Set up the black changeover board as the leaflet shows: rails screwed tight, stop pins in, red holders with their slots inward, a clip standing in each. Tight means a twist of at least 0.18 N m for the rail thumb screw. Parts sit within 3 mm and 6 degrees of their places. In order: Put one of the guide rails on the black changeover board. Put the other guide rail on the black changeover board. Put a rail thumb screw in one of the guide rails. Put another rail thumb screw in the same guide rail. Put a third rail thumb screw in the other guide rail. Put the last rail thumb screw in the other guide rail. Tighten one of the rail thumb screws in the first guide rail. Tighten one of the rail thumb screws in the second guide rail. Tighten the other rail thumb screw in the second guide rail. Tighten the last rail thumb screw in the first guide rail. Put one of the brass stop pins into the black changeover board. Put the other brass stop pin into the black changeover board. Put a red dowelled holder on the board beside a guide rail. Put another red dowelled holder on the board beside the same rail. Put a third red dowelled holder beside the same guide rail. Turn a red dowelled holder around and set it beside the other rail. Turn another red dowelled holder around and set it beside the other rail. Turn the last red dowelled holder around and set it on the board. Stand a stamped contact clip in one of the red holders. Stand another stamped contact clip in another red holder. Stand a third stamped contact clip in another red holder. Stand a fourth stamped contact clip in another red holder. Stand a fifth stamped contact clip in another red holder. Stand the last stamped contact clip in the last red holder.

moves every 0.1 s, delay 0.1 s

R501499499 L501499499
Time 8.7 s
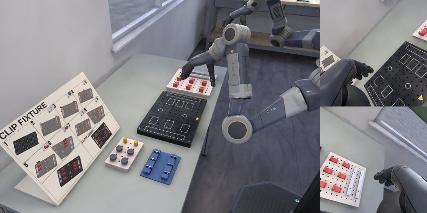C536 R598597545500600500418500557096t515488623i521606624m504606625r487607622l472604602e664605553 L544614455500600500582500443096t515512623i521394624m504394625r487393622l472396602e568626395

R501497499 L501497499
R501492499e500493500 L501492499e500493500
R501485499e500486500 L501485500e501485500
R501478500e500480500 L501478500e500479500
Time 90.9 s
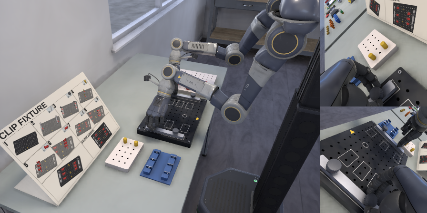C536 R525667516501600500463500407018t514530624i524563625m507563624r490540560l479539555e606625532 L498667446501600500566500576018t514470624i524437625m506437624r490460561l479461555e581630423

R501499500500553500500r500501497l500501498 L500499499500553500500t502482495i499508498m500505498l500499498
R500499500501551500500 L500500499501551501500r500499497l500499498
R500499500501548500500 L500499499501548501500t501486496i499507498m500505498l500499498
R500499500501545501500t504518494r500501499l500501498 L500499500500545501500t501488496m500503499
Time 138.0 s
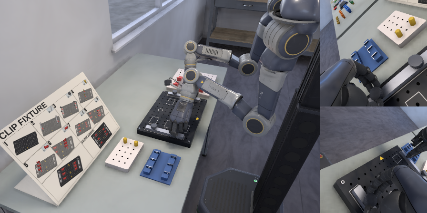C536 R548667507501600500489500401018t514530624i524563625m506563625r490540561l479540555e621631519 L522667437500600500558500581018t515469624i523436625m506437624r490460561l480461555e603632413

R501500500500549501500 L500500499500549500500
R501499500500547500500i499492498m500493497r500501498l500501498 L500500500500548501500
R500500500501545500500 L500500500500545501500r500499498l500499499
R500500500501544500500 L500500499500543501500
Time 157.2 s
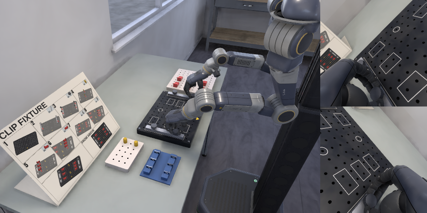C536 R548667507501600499401501512019t515529624i524563626m506562625r490542557l478541551e650630512 L522667437500600499581499441018t516470624i523437625m506437624r490458556l478459551e618628426

R501500498501543500500 L499499500501544500500
R501500498501545500500 L499499500501546500500
R501500498501550499500 L499499500500550500500
R501500499500550499500 L500499501500551500500
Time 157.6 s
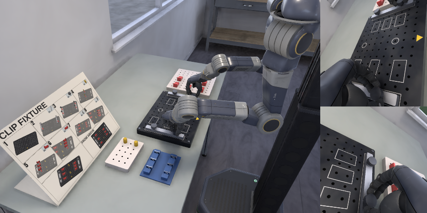C536 R549667507500600499430500572018t515530624i524563626m506563625r490542556l478542551e642632515 L521667437500600499526499403018t516470624i523437625m506437624r490457556l478458551e601632416

R500500499501545500500 L500499501501545500500t499481493
R500499499501533499500t502506499i499496499m500498499 L500499500501533500500t499489497i499505499m500503499e469494483
R501499499500515499500t500501500i500499500m500499500 L500499500500516500500t500499500i500501500m500501500
R501499500500496499500t500499500i500502500m500501500 L500499501500496500500t500502500i500499500m500499500
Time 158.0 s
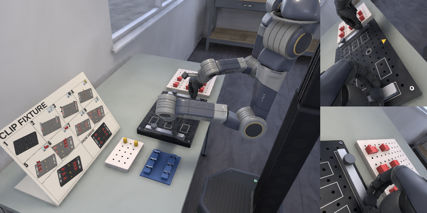C536 R548667507500600500481500598019t514529624i523563626m506563625r490542556l478542551e622631518 L521667437500600500469500405019t516470624i524436625m506437624r490457556l478458551e584631408

R501500500500477499500t501498500i500503500m500503500 L501499501500478500500t500503500i500498500m500498500
R501500500500463500500t501497500i500504500m500504500 L501500500500463500500t499502500i500497500m500497500
R501500500499453500500t500497500m500503500 L502500500500453500500
R501499500499449500500t500498500i500503500m500503500r500500501l500500501 L502499500500450501500t500501500i500500499
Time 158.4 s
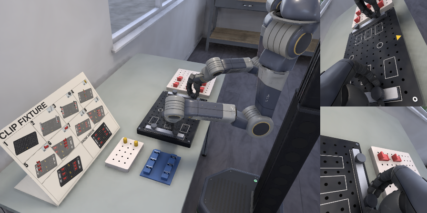C536 R548667507501600499436502577027t515526624i524568626m506567625r490542556l478542551e637632516 L521667437501600500519500402025t516473624i524433625m506434625r490457556l478458551e596632414

R502499501500452501500r500500503l500500502 L501499499500453501500t500501500i499500500m500499500r500501502l500501501
R501500501500456501500r500499504l500499503 L501499500500456500500t500502500i500499500m500498500r500502504l501502505
R500500501500458501500r500497504l501498505 L501500500500458500500t499501500r500501503l500501504
R500500501500458501500r500499505l500499504 L501500500499459501500t499501500r500501506l501502504e534489521
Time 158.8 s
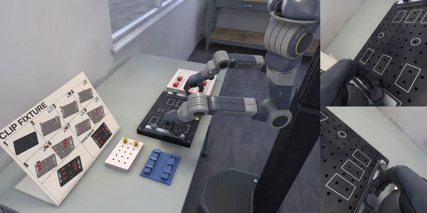C536 R549667507502600500403502525029t515525624i523569626m506569625r490541559l478541553e648630512 L521667437501600500572499431027t516474624i523432625m506433625r490459559l478460553e610631421

R500500500500458501500r500499504 L501500500499458501500r500501505l500501504
R500499500499457501500r500501503l500500502 L501500500500456500500l501501504e523487526
R501499500499455500500r500500502 L502500501500456500500r500500502
R500500500500453500500r500500502 L501500501499454500500r500500502e509487534
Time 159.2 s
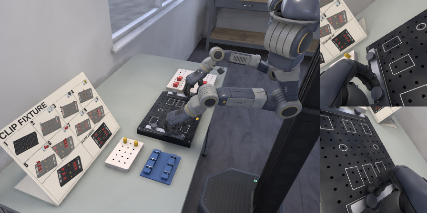C536 R548667507501600500411501454029t515525624i523569626m506569625r490540564l478540558e644631512 L522667436501600500600499498028t515475624i524432625m506432625r490460564l479461558e624624434

R500500499499451500500i500499499l500500501 L501500501499452500500l500500501
R500500499499449500500 L501500501499450500500
R501499500500447500500t500501500i500498500m500499500l501499502 L501500500499448500500t500499500e480484547
R501499500500451499500t500504500i500496500m500495500l501499501 L500499500499451501500t500495500i500504500m500504500
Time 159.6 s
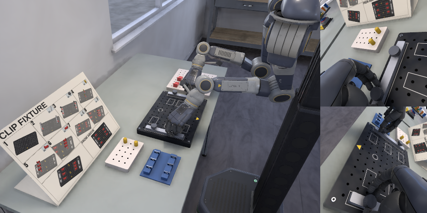C536 R548667507500600500469500405028t515525624i523568625m506569625r490540566l478540559e625632518 L522668437501600500574499568028t515475624i524432625m506432625r490460566l479461559e620618453

R501499499500458499500 L500499500499458501500
R502499499500473499500t500504500i500495500m500495500 L501499499499473501500t500496500
R502499499500489500500t500501500i500501500m500500499 L501499498500489500500t500499499i500499500m500499500
Rt501507498i500497499m500498499r500500499l500500499 Lt501492498i499502499m500501499r500500499l500500499
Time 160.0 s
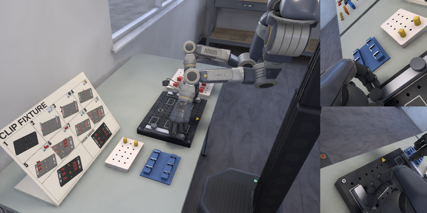C536 R548667507500600500510500401021t515528624i524565625m506564625r490540566l479539560e615629522 L521667437500600499540501592022t514472625i524435625m506435625r490460566l479461559e612614462

Rt501515496i499494498m500494498r500500497l500500497 Lt502485495i499505498m500505498r500500497l501500497
Rt502521493i499491497m500492497 Lt503478493i499509497m500508497
R500500499500502499500t503524492i499490497m499491496r500500497l501500497 L500499498500502500500t503476492i499510497m500509497r500500497l501499497
R501500498500513499500t503527489i498488496m499489495r500500497l501501497 L500499498500513500500t503473490i498512497m500510496r500500497l501500497
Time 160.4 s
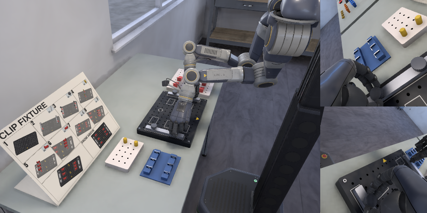C536 R548667507501600500510500400018t515530624i524563625m506563624r491540563l479539557e614629522 L522667437500600500540500592018t515470624i524436624m506437624r490460563l479461556e612614463

R501499498500525500500t503527489m499488495 L500500498500525500500t503472489i498512496l500500498
R501499498501534501500t504529489i498486496m500487495r500500497l500500498 L500500498500535500500t504471489i498513496m499511496r500500497l500500498
R500500498501540500500r500500497l500500498 L500500498501540500500r500500497l500500498
R500500498500542500500l500500498 L500500498501542500500l500499498
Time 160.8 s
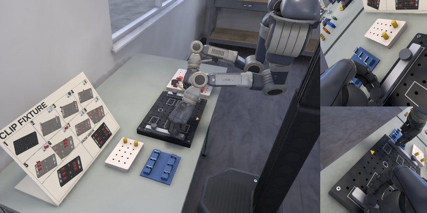C536 R548667507500600500470500404017t514530624i524562625m506562624r491540560l479540554e623631519 L522667437501600500573500569017t515469624i523436625m506438624r491460560l479461554e619617455

R501500499500542500500 L500500498500543500500
R501500499501543500500t505529488r499501498l500501499 L499501498500542500500t502472488i498514495r499499498l500499499
R500500499501543500500 L499500498500542500500
R501500499501543501500 L499500499500543500500
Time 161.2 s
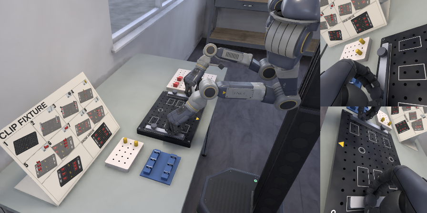C536 R548667507501600500414501448017t514530624i525562625m506562624r490541557l479541552e642631512 L522667437501600500600499503017t516469624i523436625m505438624r490459557l479460552e625624435

R501500499501543501500i497487495m499487494r500502499l500501499 L499500499500543500500r500499499l500499499
R501500499500542500500 L499500499501542501500
R500500499500542500500 L499500500501542501500
R500500499501543500500 L499499500500543500500t501472488r500498499
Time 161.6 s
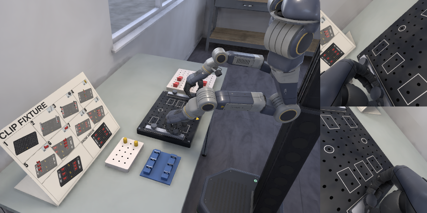C536 R548667507501600500400501510017t514531624i524562625m506562624r490542556l478542551e650630512 L522667437500600499582500443017t516469624i523436625m505438624r490459556l478459551e617629425

R501500499501543500500 L499500500500543500500
R501500499500542500500 L499500500501542500500
R501500499500543500500 L499499501500542499500
R501500500501543500500 L500499501500543499500t500472488
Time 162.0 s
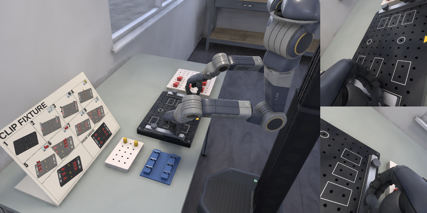C536 R548667507500600499427501568016t513531624i524562625m506563625r490542556l478542551e641632515 L521667437500600499531499405017t517469624i523436625m505439624r490457556l478459551e600632416

R501500500501542500500t508528489i497486495r500501500 L500499501501542500500e459499476
R501500500501537499500 L501499501501537500500
R501499500500530499500 L501499500500531500500t496472488m501508496
R502499500500518500500 L502499501500518499500
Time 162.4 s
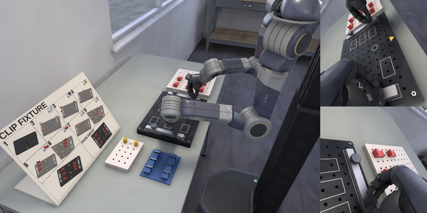C536 R548667507500600501469499595016t510531623i524562625m506563625r490543556l478542551e626632518 L521667437499600500481500402016t520469624i523435625m505440624r490457556l478459551e588631409

Rt513528489m499484493 L502499501500506499500
Lt493473489i499516495
hold
Rt514528489 L502499501500503500500t492473489
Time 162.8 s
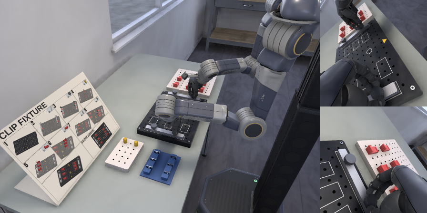C536 R548667507500600501478499598015t510532623i525562625m505563625r490543556l478542551e622631518 L521667437500600500472500404016t520469624i524435625m506439624r490457556l478459551e583631407

L502499501500513500500
L502499501499523500500
Rt515528488i496485494 L502499501500527500500t491473488i497514495
L502499500500526500500
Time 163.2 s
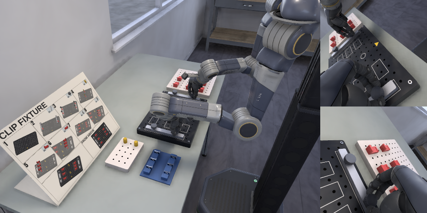C536 R548667507500600501478499598015t510532623i525562625m505562625r490543556l478542551e622631518 L521667437500600500450500413016t520469624i524436625m506439624r490457556l478459551e579629405

L503499500500516500500
L504499500500506500500t493474489i498517495
Lt501477491i498517494
Rt516529488m501486493 Lt513479492i498516495m499509496
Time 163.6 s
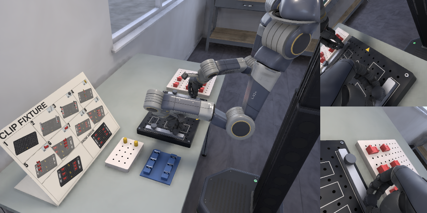C536 R548667507500600500478500598016t511531623i524562625m505562624r490543556l478542551e622631518 L521667438500600500434500425002t503457619i523437625m506443623r490457556l478459551e573628404

Lt512486495
Lt512495500i499509498m500503499r500501502l500500501
L502500495499496500500t510509504i500500499m501494501r500502506l501502506
L502500495499484500500t508520506i501494501m501489503r500501506l501502505
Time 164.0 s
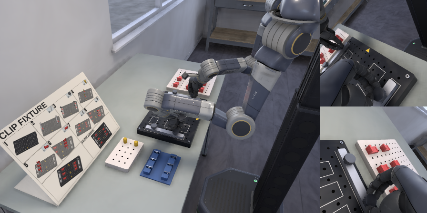C536 R549667507500600500478500597016t512531624i524562625m506562624r490543556l478542551e622631518 L521667438500600500434500425000t503453618i523438625m506443623r490458557l478459552e573628404

L502500495499470500500t508523506i501493500m500489502r500502508l501502507
L502501495500459499500t511524506i500493501r500501505
L502501497500452500500t513516503i500497500r500501503l500500502
Rt516529488 L501499499500450500500t507504501r500500501l500500501
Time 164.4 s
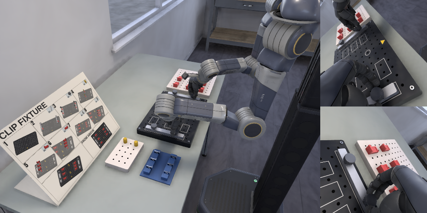C536 R549667507500600501478499598016t513531624i524563625m506562624r490543556l478542551e622631518 L521667437500600500477500403031t512477624i524431625m506432625r490460565l479461559e583630407

L500499500500450500500t502497500i500501500
L500500499500450500500
L501500499500450501500
L501499499499450501500t499498500
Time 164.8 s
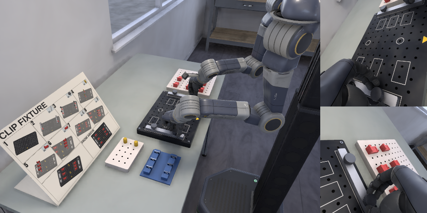C536 R549667507500600501478500597016t513531624i524563625m506562624r490543556l478542551e622631518 L521667437501600500560500420030t516476625i524431625m506431625r490460566l479461560e608631420

L501499500499451500500e540488525
L501500500499452500500
L501500499499453501500t499496500i500503500m500503500
L501499500500458501500t500495500i500505500m500504500e517488523
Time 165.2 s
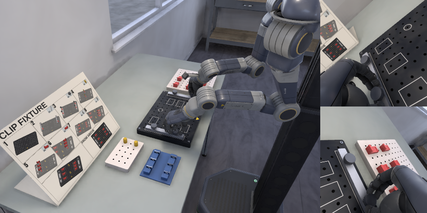C536 R549667507500600500478500597016t513531624i524563625m506562624r490543556l478542551e622631518 L522668436501600500598499481028t515475625i524432625m506432625r490460566l479461560e623626430

L500499500500464501500t500495500i500505500m500504500
Rt516529487i496483493 L500499500499478501500t500495500i500505500m500504500
L500499500499494501500t500500499i500501500m500504501
L500500500500510500500t501500499m500504500
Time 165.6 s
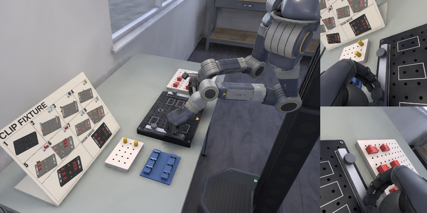C536 R549667507500600500478500597016t514531624i523563625m506562624r490543556l478542551e622631518 L522667437500600500599500515021t514472625i524436626m506436625r490460566l479461560e625623436

L500500500500523500500m500505500
L501500500500532500500t501494499i500503499m500502499
L501500500500537500500t501483496i499508498m500505498r500500498l500499498
L501500501500540500500t502474492i498513496m500509495r500500497l501500497
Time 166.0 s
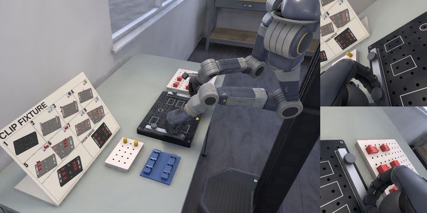C536 R549667507500600500478500597017t514531624i523563625m506562624r490543556l478542551e622631518 L521667436500600499598500478019t515472624i524436625m506440625r490460566l479461560e624625431

L500499501500540500500t501475492i498513496l501500497
L501499502501536500500t499476491i498515495m500509496r500500497l501499497
L501499502501530500500t496473489i498517494m500508496r500500497l501500497
L502499503501519500500t493471488i497518493m500508496l500500498
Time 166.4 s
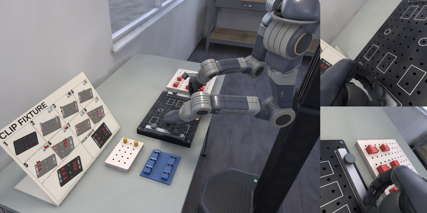C536 R549667507500600501478500597017t514531624i523563625m506562624r490543556l478542551e622631518 L521667436499600499571500430015t522470624i524436626m506443624r490460562l479460556e614630423

Lt491471488i497519493r500500497l500500498
Lt489471488m500505497l500500498
Lt488472488r500499497l500499498
Rt511523491i498486495m500489495 Lt493477491i499516495m500504498
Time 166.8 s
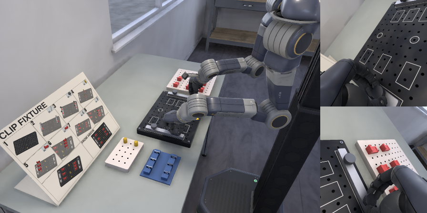C536 R549667507500600501478500597017t514531624i523563625m506562624r490543556l478542551e622631518 L521667436499600500564500423014t524469624i522435626m506444623r491459558l479460553e610631421

Rt505509498i499495499m500496499 Lt495491497i500506498m500502499r500500501l500500501
Rt500499500i500501500m500501500 Lt500501500i500499500m500499500
Rt500498500i500502500m500502500 Lt500502500i500498500m500498500
Rt501497500i500503500m500503500 Lt499503500i499497500m500496500
Rt501496500i499504500m500503500 Lt499503500i500496500m500496500
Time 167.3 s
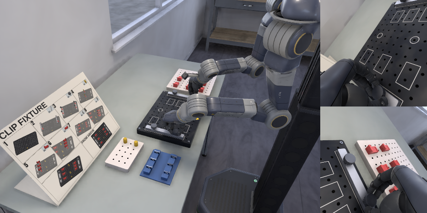C536 R548667507500600501478499598021t513529624i523566625m506565625r490543556l478542551e622631518 L521667436499600500563501422019t524472624i523433626m505442624r491460559l479460554e610631421

Rt501493500i500507500m500506500r500500503l501498502 Lt495506500i500495500m501488501r500500502l500500502
Rt501495500i500504500m500506500r500500504l500498505 Lt494505500i501497500m501487501r500500504l500500503
Ri501501500m500503500r500499503l501498505 Lt493503500l500500503
Rr500498506l500499503 Lm500497500r499499503l500500503
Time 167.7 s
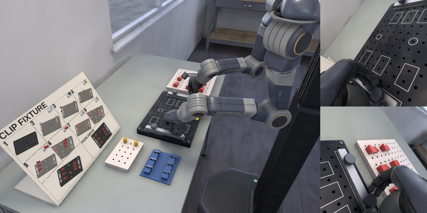C536 R548667507500600500479500598034t514523624i523571625m506571625r490543559l478540554e621631518 L521667437500600500563500422033t519477624i523429626m506430625r491460562l479460556e610631421

R501499500l500500502 L501499499t497500500r499500502
R501494500r499500503l500500502 L501494499r500500502l500500502
R501488501r500500502 L500488500r500500502
R503484504500496500500l500500502 L495482499499501500500
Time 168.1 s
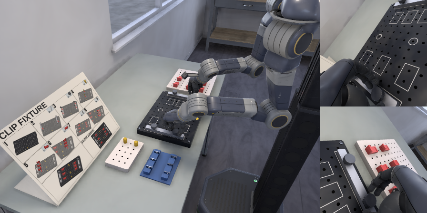C536 R548666507500600500479500598033t515522624i524570625m506570625r490541564l478539557e621631518 L521666437500600500563500422034t516478624i523429626m506428625r490460565l478461558e610631421

R506483508500491500500t500501500r500499502l500500502 L489479498500502499500t500497500i501505499m500502500r500500501
R510489514499484500500t501504500i500499500m500499500r500499501 L475484495500504500500t500496500m500504500
R514496520499476500500t500501500 L461493492500506500500i500504500
R518499526500468500500t501503500i500498500m500498500l501500500 L454497491500506500500t500499500i499500500m501500500e447497472
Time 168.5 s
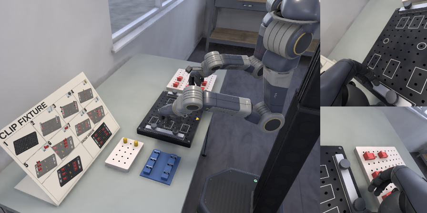C536 R551660510500600499465501594032t515524624i524570625m506570625r490540566l478539559e628632518 L515659436500600500560500420029t516475624i524432625m506430625r490460566l478461559e600632416

R520500530500463500500t500499500i500501500m500500501 L453498491500506500500t500490498i499505499m500503499r500500498l501500499
R521500531500464501500i500501500m500501500 L453499490500506500500t500499500i500501500m500501500r499500500l501500500
R520499530501466501500 L453499491501507501500t500491498i500505499m500505499r500500498l501500499
R516502525501472501500 L453499491500507501500t500502501i500499501m500499501r500500501l500500501
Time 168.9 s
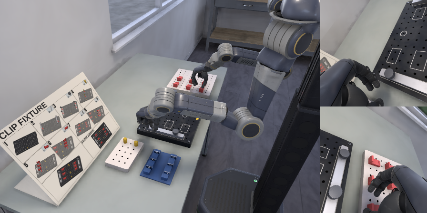C536 R559660523502600499423502564030t515525624i524570625m506570625r490540566l479539559e655629509 L494658431501600499552499415020t516469623i523436625m506433624r490460565l479461559e577629405

R511507518500480501500 L454500492500506501500t499503501i500498501m500500501
R507511511500488501500 L460506493500505501500
R504512504 L468513494500505501500
R502508500 L483516496
